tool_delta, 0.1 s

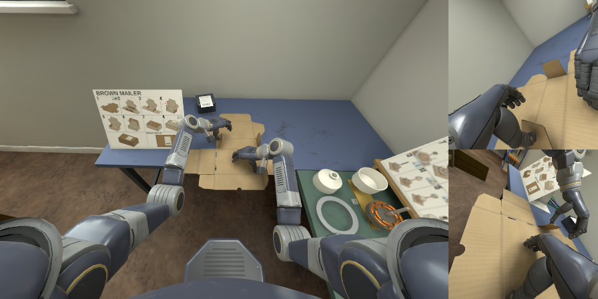R 99 638 389, -2 100 3, -85 -3 52, 96, tips 15 -12 122, 21 106 124, 4 107 125, -13 107 122, -28 104 102. L -1 585 555, 26 94 21, -74 34 -58, 64, tips 14 -7 124, 21 -86 125, 4 -86 125, -12 -86 122, -28 -88 109. Base. Head 0 53. Camera 1433, 0 79 61, 100 0 0

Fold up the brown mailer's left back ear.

R501499511501501500493t501505501i500500500m498501501r500499500l500499500 L516486524492501503502t501500500i500498500m500498500r500500500l500500500 B500500500
